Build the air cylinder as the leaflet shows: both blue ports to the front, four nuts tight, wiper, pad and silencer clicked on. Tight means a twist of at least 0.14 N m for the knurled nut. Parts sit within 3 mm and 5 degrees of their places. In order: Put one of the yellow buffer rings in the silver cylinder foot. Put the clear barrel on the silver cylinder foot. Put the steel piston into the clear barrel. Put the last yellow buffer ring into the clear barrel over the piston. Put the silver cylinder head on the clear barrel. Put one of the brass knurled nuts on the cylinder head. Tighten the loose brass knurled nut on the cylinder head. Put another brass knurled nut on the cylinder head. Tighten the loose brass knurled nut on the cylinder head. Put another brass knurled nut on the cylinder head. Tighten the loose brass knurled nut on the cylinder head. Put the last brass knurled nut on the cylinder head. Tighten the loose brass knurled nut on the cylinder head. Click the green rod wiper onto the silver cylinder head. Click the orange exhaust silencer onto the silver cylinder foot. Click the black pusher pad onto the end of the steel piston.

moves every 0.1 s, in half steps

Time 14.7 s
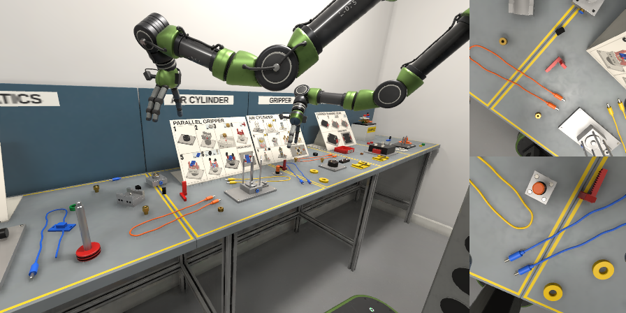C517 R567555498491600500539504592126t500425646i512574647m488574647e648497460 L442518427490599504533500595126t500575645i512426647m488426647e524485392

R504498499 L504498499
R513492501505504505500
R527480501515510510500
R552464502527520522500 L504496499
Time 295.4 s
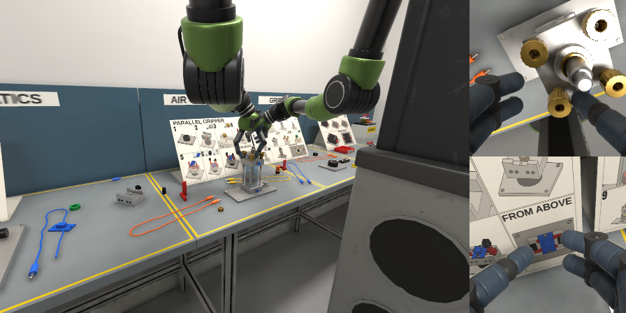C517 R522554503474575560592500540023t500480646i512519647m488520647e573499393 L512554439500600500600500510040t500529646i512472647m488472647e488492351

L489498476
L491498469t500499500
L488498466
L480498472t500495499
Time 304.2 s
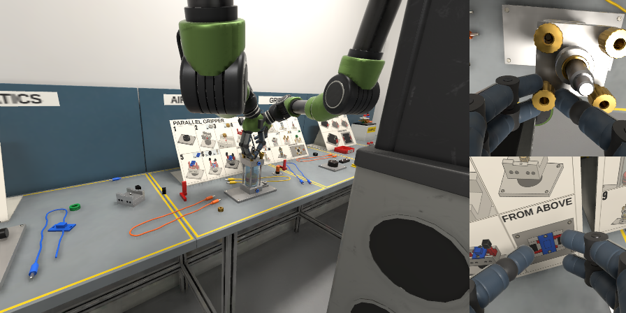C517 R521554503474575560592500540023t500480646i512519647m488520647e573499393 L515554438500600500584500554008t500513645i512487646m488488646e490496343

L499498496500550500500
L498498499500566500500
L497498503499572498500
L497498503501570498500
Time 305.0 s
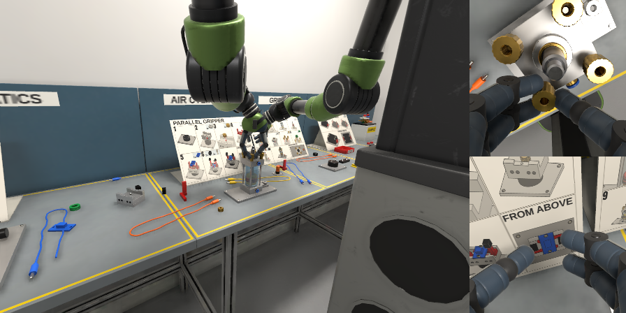C517 R521554503474575561592500540023t500480646i512519647m488520647e573499393 L516554438500600500600500492007t500513645i512488646m488488646e490491353

hold
hold
hold
hold
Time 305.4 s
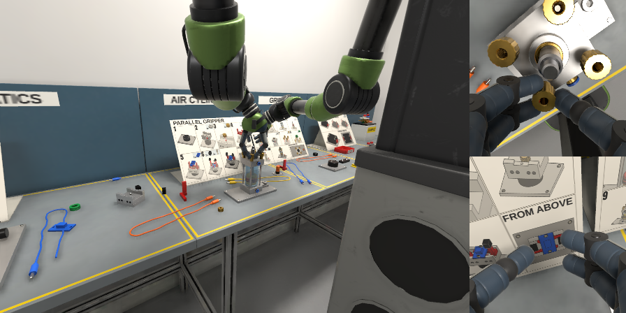C517 R521554503474575561592500540023t500480646i512519647m488520647e573499393 L516554438500600500599500486007t500513645i512488646m488488646e490491355

L499498502502526499500
L501498502502548499500
L501498502502568499500
L501496502499570498500
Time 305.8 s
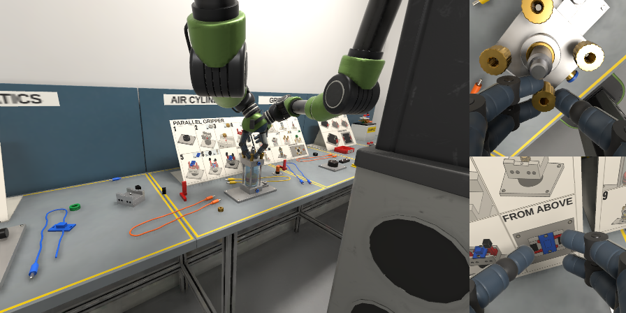C517 R521554503474575561592500540023t500480646i512519647m488520647e573499393 L516554438500600500593500463007t500512645i512488646m488488646e490489358

L501496502499554498500
hold
Lt500477488i500519491m500517492
hold
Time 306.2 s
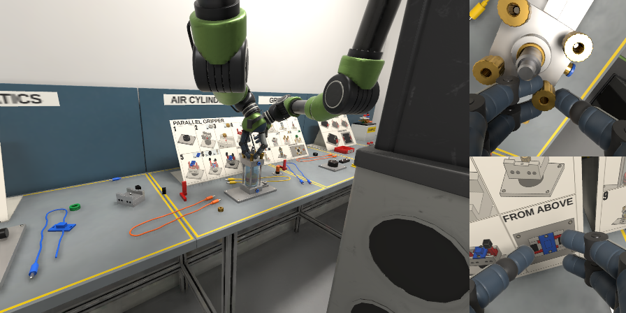C517 R521554503474575560592500540023t500480646i512519647m488520647e573499393 L515554437500600499585499448007t500513645i512487646m488489646e491487362

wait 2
Lt500488495i500511496m500509497
Lt500501500i500501500m500501500
L501496502t500501500i500499500m500499500
L499498498502496499500t500502500i500497500m500497500
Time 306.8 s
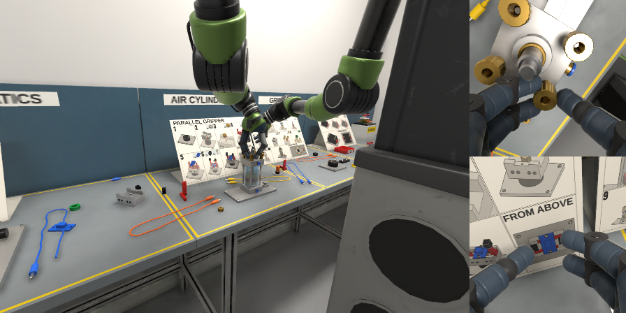C517 R521554503474575560592500540023t500480646i512519647m488520647e573499393 L515554437500600499585499447011t500515645i512486647m488487646e491486362

L499498498502460501500t500502500i500496500m500496500
L500498500502418501500t500504500i500494500m500495500
L500498500502384499500t500505500i500493500m500495500
L499498496501368498500i500497500
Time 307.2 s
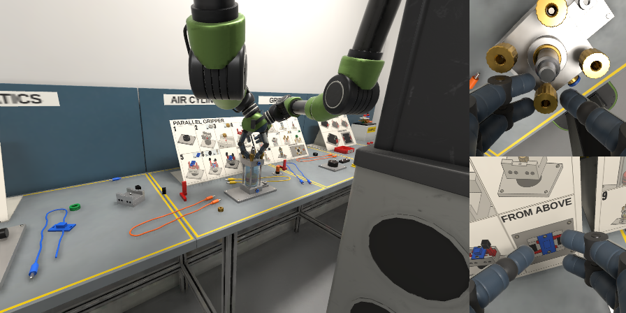C517 R521554503474575560592500540023t500480646i512519647m488520647e573499393 L515554438499600500599501487021t500520645i512480646m488482646e490490356

L499498496501362498500t500502500
L499498496501368498500
L502498499501404498500
hold
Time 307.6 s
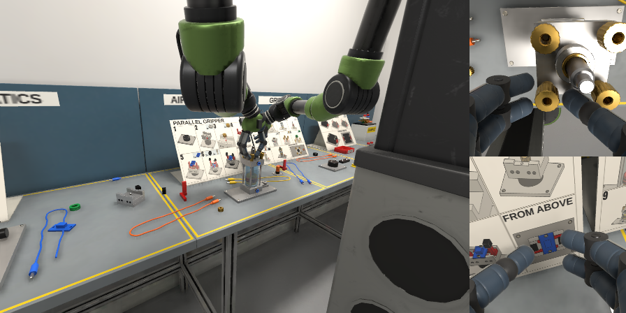C517 R521554503474575560592500540023t500480646i512519647m488520647e573499393 L515554438500600499586500550023t500521645i512480646m488481646e490495344

L502498499502478499500
hold
hold
hold
L499496496t500496500i500504500m500504500
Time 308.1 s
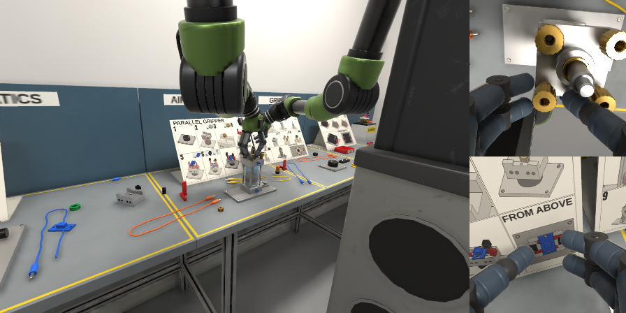C517 R521554503474575560592500540023t500480646i512519647m488520647e573499393 L515554438500600500583500555023t500521645i512480646m488481646e490496343

Li500505500m500505500
L499496496t500495500i500505500
Lt500495500i500505500m500505500
Lt500495500i500505500m500505500
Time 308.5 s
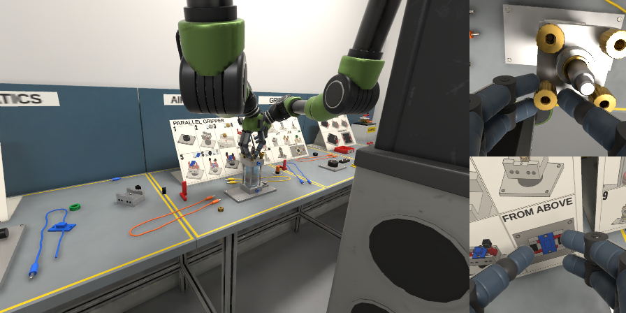C517 R521554503474575560592500540023t500480646i512519647m488520647e573499393 L515553438500600500583500555013t500516645i512485647m488485647e490496342

L499500496t500501500i500505500m500505500
L499502496t500492496i500506497m500506497
Lt500482491i500513494m500513494
Lt500475487i500518491m500518491
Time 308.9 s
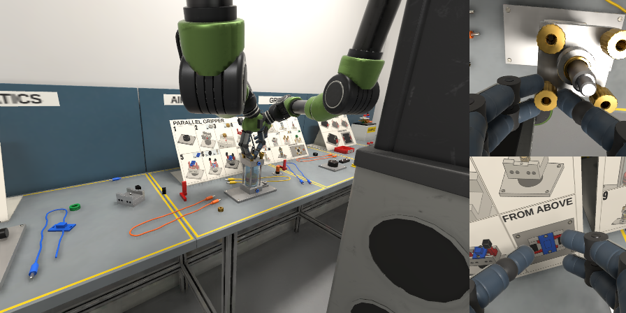C517 R521554503474575560592500540023t500480646i512519647m488520647e573499393 L515554438500600500583500555009t500514644i512489646m488488646e490496342

Li500516492
hold
Li500516493
L499498496500506500500
L499498496500540500500
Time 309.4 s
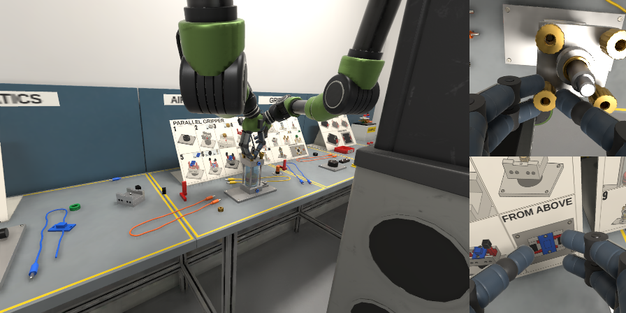C517 R521554503474575560592500540023t500480646i512519647m488520647e573499393 L515554438500600500584500555008t500514644i512489646m488488646e490496343

L499498496500576500500
L499498498502592499500
L500498500501588498500
L499498502501578498500
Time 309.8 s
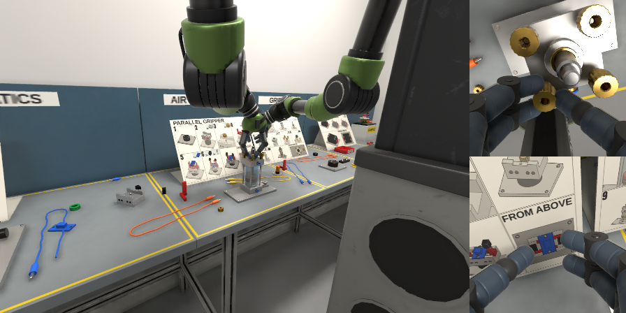C517 R521554503474575560592500540023t500480646i512519647m488520647e573499393 L515554438499600500599501517008t500513644i512488646m488489645e490493349

L499498502499568498500
L499498504500548500500t500478489i500518492m500514494
hold
hold
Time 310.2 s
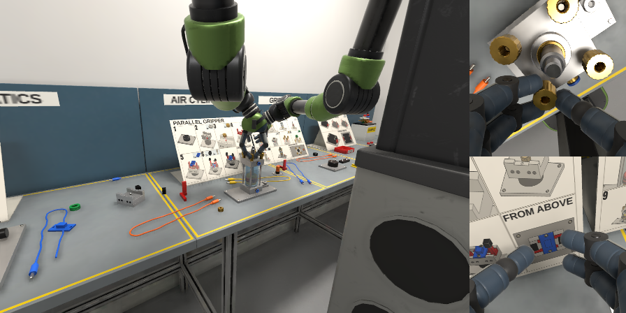C517 R521554503474575561592500540023t500480646i512519647m488520647e573499393 L515554438500600499599500488007t500513644i512487646m488491645e490491354

hold
hold
hold
L501498504502526499500
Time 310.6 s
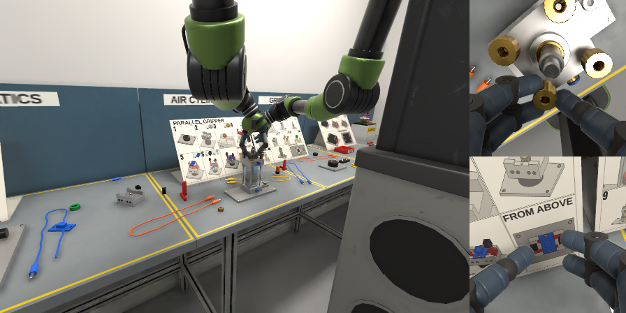C517 R521553503474575561592500540023t500480646i512519647m488520647e573499393 L515554438500600499599500486007t500513644i512487646m488491645e490491355

L501498504502548499500i500519491m500512494
L501498504501568498500
L501496504501570498500
L502496506501554498500
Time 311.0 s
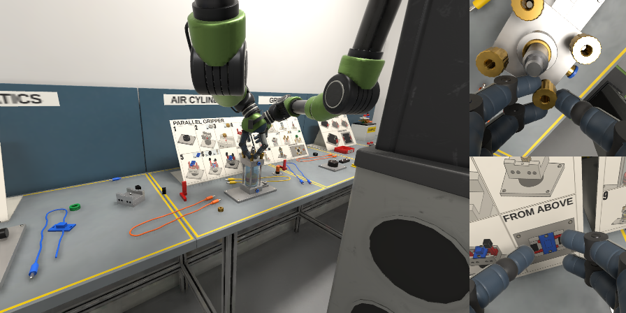C517 R521553503474575561592500540023t500480646i512519647m488520647e573499393 L515554437500600500589500455006t500513644i512486646m488494644e491488359

Li500522490m500508497
L504496507
hold
hold
Lm500505497
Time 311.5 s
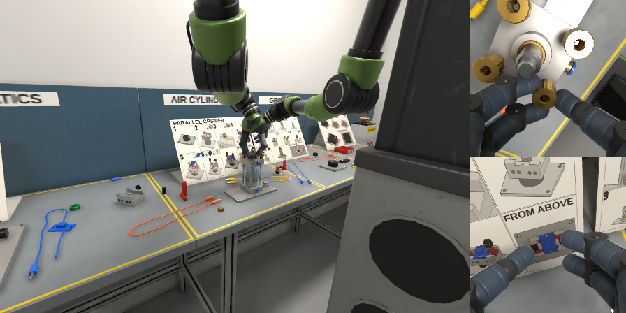C517 R521553503474575561592500540023t500480646i512519647m488520647e573499393 L515554437500600499585499447007t500513644i512485646m488494644e491487361

Lt500484492i500518492m500504498
L504494507t500494498i500506498m500501499
Lt500501500i500499500m500499500
L502492506t500502500i500498500m500498500
L501488502t500503500i500498500m500497500
L501468502502502501500t500503500i500497500m500496500
L501446502m500496500
L502432499i500499500m500498500
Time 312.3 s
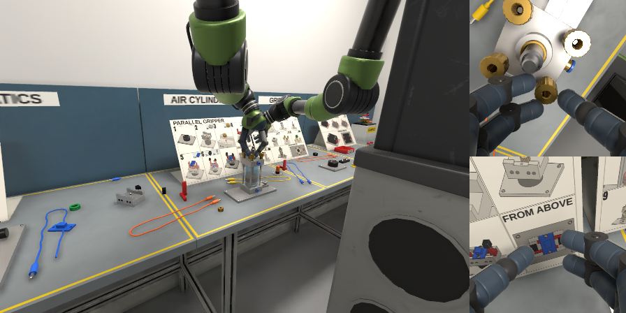C517 R521554503474575560592500540023t500480646i512519647m488520647e573499393 L515550438500600500585500447014t500517644i512481647m488490644e491487361

L501434496t500499500m500498500
L498452494t500501501m500494502
Lt500502501m500493502
Lt500503501m500494502
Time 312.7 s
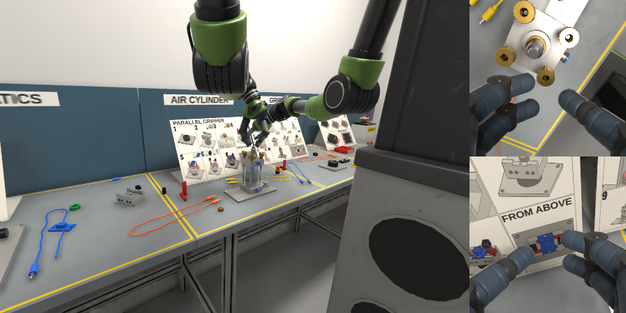C517 R521554503474575560592500540023t500480646i512519647m488520647e573499393 L515542437500600501584501446018t500518645i512481647m488485646e491488360

L499496498m500496501
hold
hold
R499478498 L477492492504492499500m500499500
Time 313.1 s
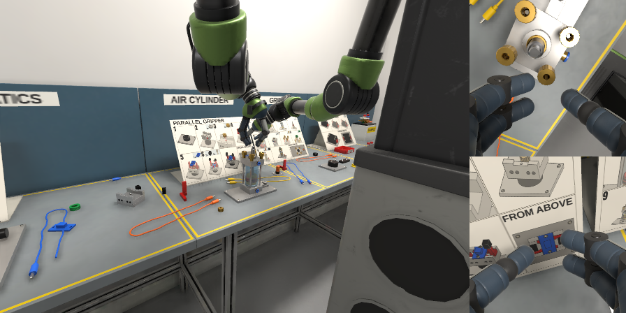C517 R521554503474575560592500540023t500480646i512519647m488520647e573499393 L515542437500600500584500446021t500520645i512481647m488481646e491487360

R499456496 L451484487510484499500
R499426496 L415476478518472499500
R499406496 L391470472527464499500
R499386496 L373466469531458500500
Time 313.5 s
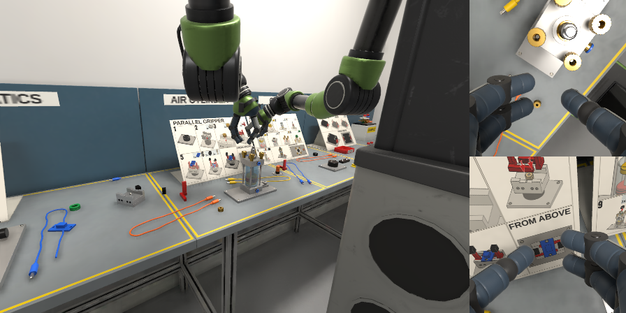C517 R521545503474575560592500540023t500480646i512519647m488520647e573499392 L505539436500600508590504457022t500520645i512481647m488481646e487492352

R499378498 L364464467531456500500
R499372498 L360464468531454500500
R500372500 L359464469533452499500
R501378498 L359464469534452501500
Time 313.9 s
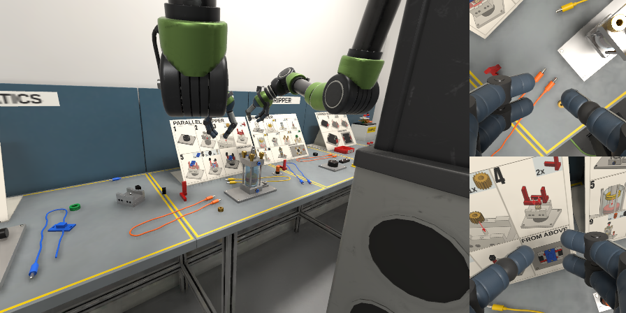C517 R521525503474575561592500540023t500480646i512519647m488520647e573499394 L482533432497597525598508482022t500520645i512481647m488481646e481497338

R501388498 L360462466534452501500
R501406498 L360462466534452501500
R499426498 L360462466534452501500
R499454498 L360464466534452501500
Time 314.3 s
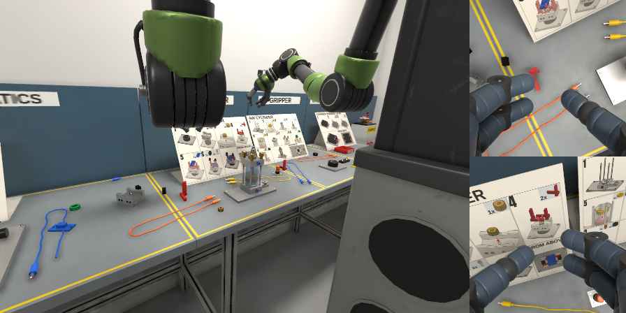C517 R521509503474575560592500540023t500480646i512519647m488520647e572498398 L460527428489591541599508510022t500520645i512481647m488481646e480500326

R499474498 L360464468532452502500
L365466469531454500500
L372466471529456500500
L394472475525464501500
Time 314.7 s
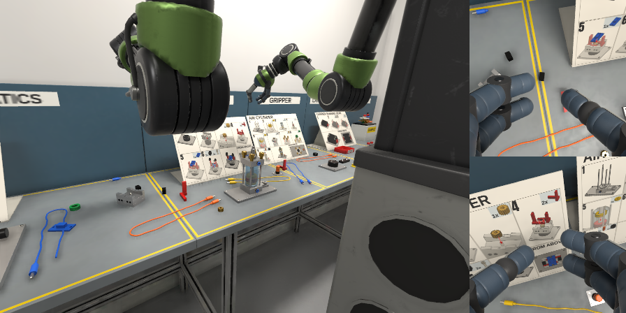C517 R521506503474575560592500540023t500480646i512519647m488520647e571497399 L438522423478583551593503536022t500520645i512481647m488481646e480500320

L417478479519470501500
L449486487513482501500
hold
L491496496
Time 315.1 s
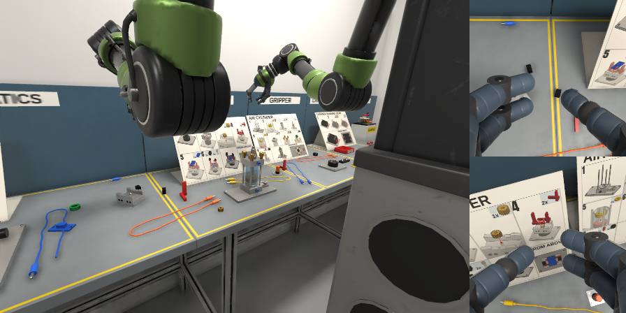C517 R521506503474575560592500540023t500480646i512519647m488520647e571497399 L427519421471578555588500547022t500520645i512481647m488481646e480501319

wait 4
L502498499
hold
hold
hold
R501500498
R501504498 L501504498
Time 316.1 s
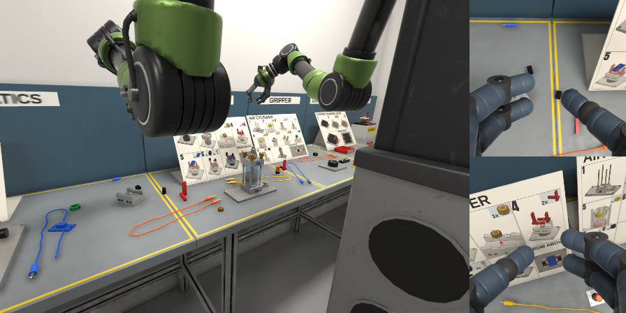C517 R521506503474575560592500540023t500480646i512519647m488520647e571497399 L427519422470578555588500548022t500520645i512481647m488481646e480501319

R501514498e500516500 L501516498e500516500
R501528498e501532502 L501530498e500532500
R501544498e499546502 L501544498e500548500
R499556498e500554500 L500556500e500554500
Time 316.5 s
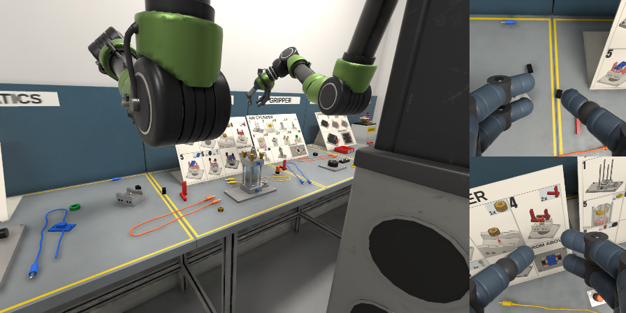C517 R521510503474575560592500540023t500480646i512519647m488520647e571501399 L427523421470578555588500548022t500520645i512481647m488481646e480504318

R499564498e501556498 L500564500e502556499
R501562498e499556498 L499562498e502556499
R501558498e500556500 L501558498e502556499
R501556498e500556500 L501556498e500556500
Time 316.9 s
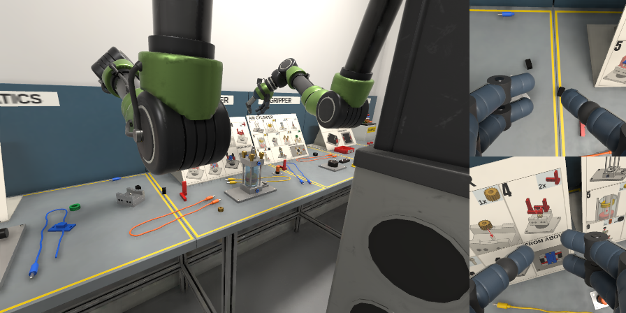C517 R521521503474575560592500540023t500480646i512519647m488520647e572510398 L427533422470578555588500548022t500520645i512481647m488481646e481513318

R501556498e500556500 L501556498e500556500
R501554498e501556502 L501554498e500556500
R501554498e501556502 L499554498e500556500
R499554498e501556502 L499554498e500556500
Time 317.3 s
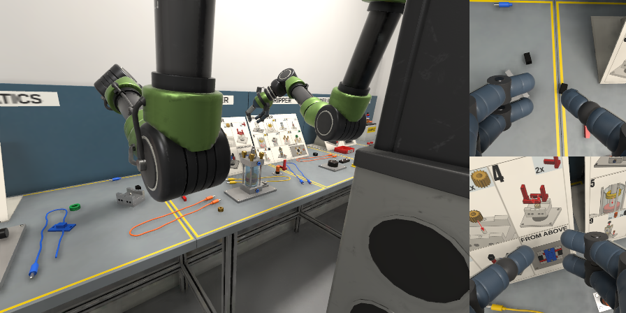C517 R521530503474575560592500540023t500480646i512519647m488520647e572519398 L427542422470578555588500548022t500520645i512481647m488481646e481522318

R499554498e501556502 L499556498e500556500
R499552498e499556502 L501552498e500556500
R501554498e501556502 L501554498e500556500
R501552498e501556502 L501554498e500556500
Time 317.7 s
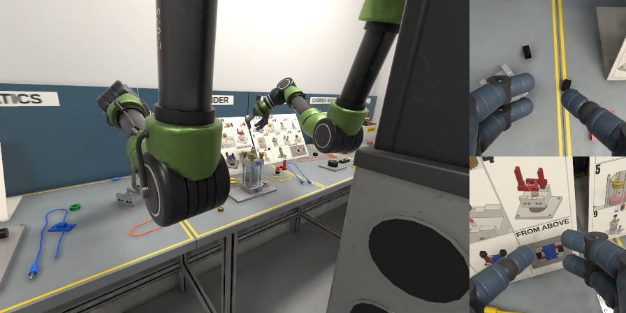C517 R521538503474575560592500540023t500480646i512519647m488520647e572528398 L427551422470578555588500548022t500520645i512481647m488481646e481531318

R501554498e501556502 L501554498e500556500
R501554498e501556502 L501554498e500556500
R501554498e501556502 L499554498e500556500
R501552498e499556502 L499552498e499556502
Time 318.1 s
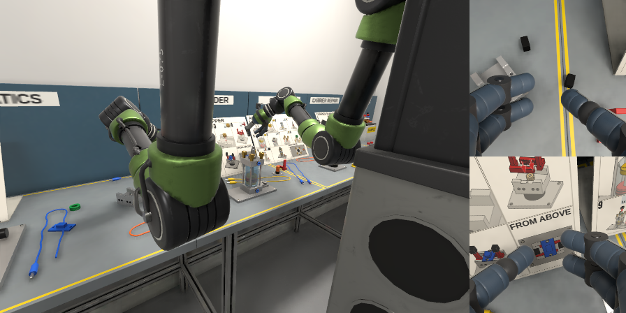C517 R521547503474575560592500540023t500480646i512519647m488520647e572537398 L427560421470578555588500548022t500520645i512481647m488481646e481540318

R499544498e499554504 L500544500e497556503
R500532500e498544507 L502532499e497546503
hold
hold
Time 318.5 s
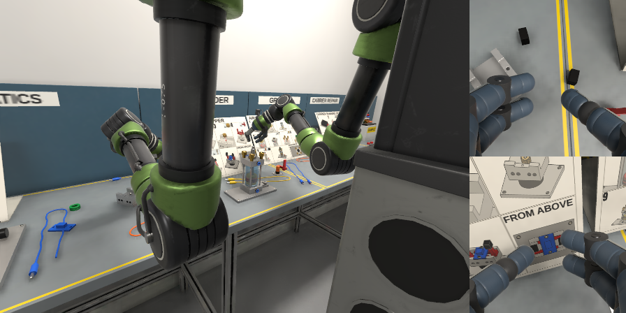C517 R521553503474575560592500540023t500480646i512519647m488520647e571544399 L427566422470578555588500548022t500520645i512481647m488481646e480547319

hold
hold
L479502493499490502500t500505500i500496500m500496500
L457502487497478505500t500509500i500491500m500491500
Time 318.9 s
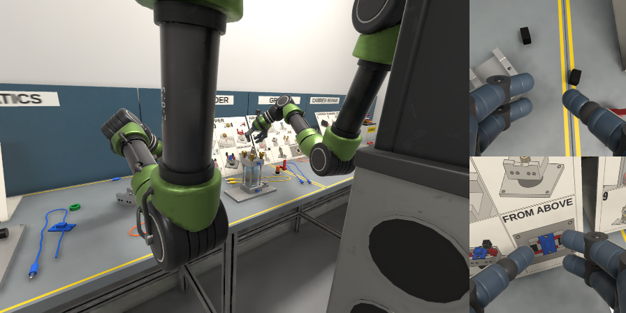C517 R521554503474575560592500540023t500480646i512519647m488520647e571544399 L425566421469578554587500550026t500522645i512479647m488479646e480548319

L426504481496462507500
L406508476494450510500
L389512473494442510500
L380518471493436512500
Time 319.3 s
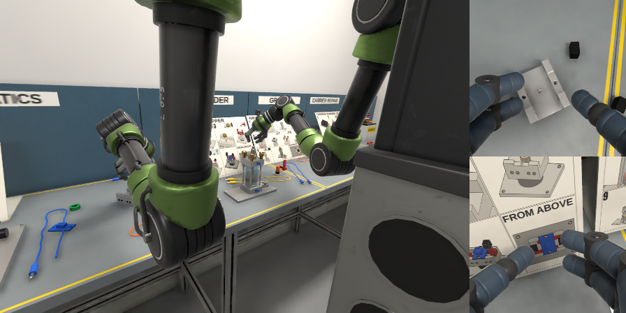C517 R521554503474575560592500540023t500480646i512519647m488520647e571544399 L410568418453578541571506571039t500529645i512472647m488472646e479548320

L377526470493436512500
L376532470493438512500
L377538468493440512500
L377544470493442512500
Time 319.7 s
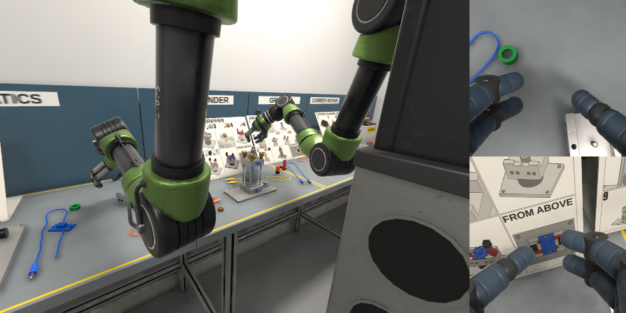C517 R521554503474575560592500540023t500480646i512519647m488520647e571544399 L390573413438576519543513590040t500529645i512472647m488472646e475547324

L386546469494446510500
L395548473494452510500
L413542476496460507500
L435534481496468507500
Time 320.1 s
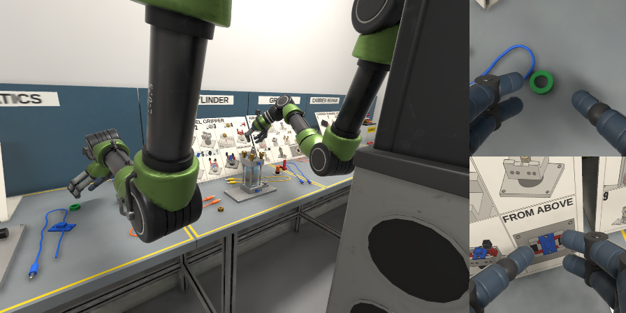C517 R521554503474575560592500540023t500480646i512519647m488520647e571544399 L373580409432573500518517597040t500529645i512472647m488472646e469545329

L459520488
hold
hold
hold
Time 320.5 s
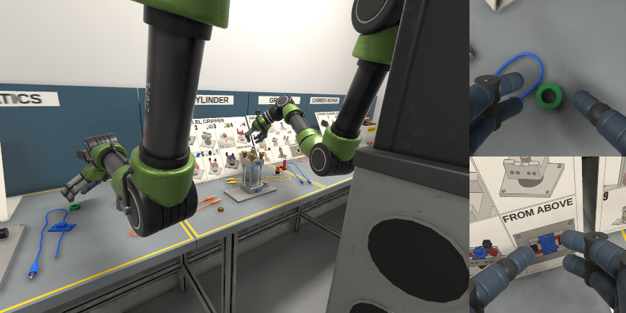C517 R521554503474575560592500540023t500480646i512519647m488520647e571544399 L369582408431572495511518598040t500529645i512472647m488472646e467544332

R501498498 L499500498
hold
L499502498
L495512497
L491526496500498500500
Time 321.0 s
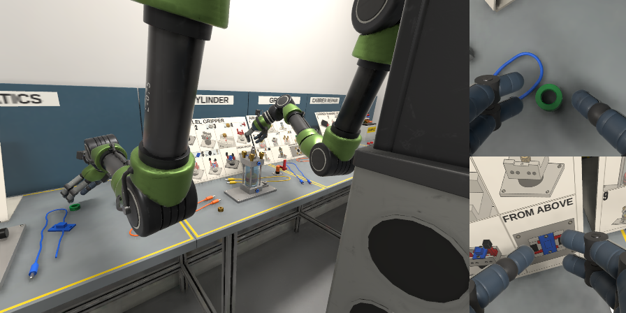C517 R521554503474575560592500540023t500480646i512519647m488520647e571544399 L369583408431572495511518598040t500529645i512472647m488472646e466544332

L486538495
L482544497
L484540496
L486534495
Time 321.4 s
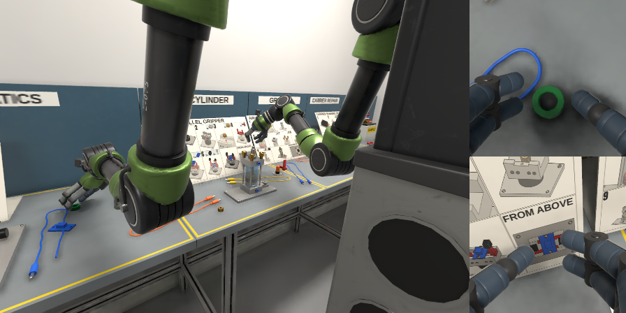C517 R521554503474575560592500540023t500480646i512519647m488520647e571544399 L366590407431572494510518598040t500529645i512472647m488472646e465544333

hold
L497510497
hold
hold
hold
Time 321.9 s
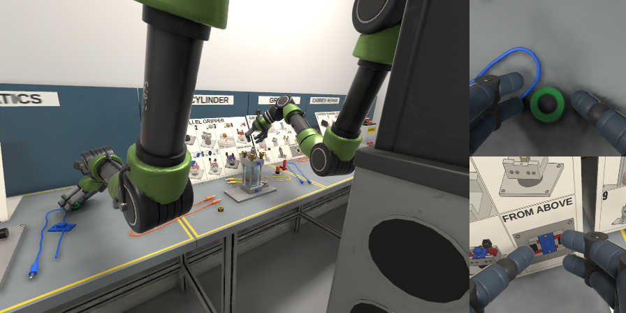C517 R521554503474575560592500540023t500480646i512519647m488520647e571544399 L365592407431572495510517598039t500528645i512472647m488472646e464543333

Lt500492500i500509500m500508500
Lt500499500i500502500m500501500
Lt500494499i500505499m500505499
Lt500488496i500510497m500510497
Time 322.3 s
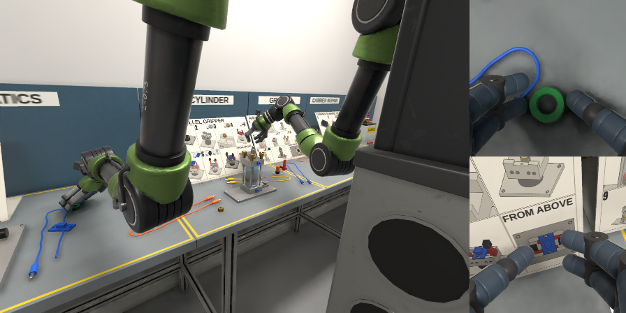C517 R521554503474575560592500540023t500480646i512519647m488520647e571544399 L365592407431572495510517598029t500523644i512477646m488476646e464543333

Lt500484495i500513496m500513496
Lt500490497i500508498m500509498
Lt500493498
Lt500497500i500498501m500509498
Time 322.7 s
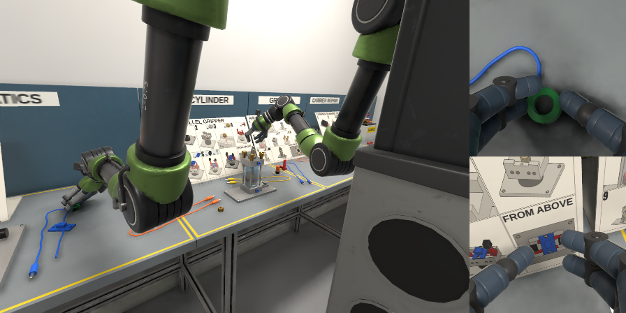C517 R521554503474575560592500540023t500480646i512519647m488520647e571544399 L365592407431572494510518598019t500518643i512487644m488477646e464543333

L499498498t500496499i500499500m500511497
L499496498t500495499
L499486498t500493498i500502500m500511497
L500470500
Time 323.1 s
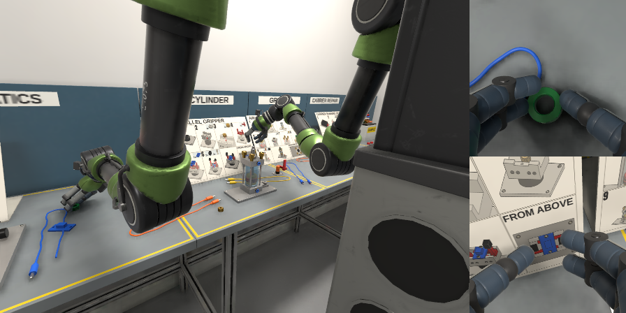C517 R521554503474575560592500540023t500480646i512519647m488520647e571544399 L365591407431572494510518598019t500518644i512487644m488478646e464543333

L502458499t500496499i500499501m500508498
L502452499t500498500i500497501
L501458498
L501472498t500496499i500499500
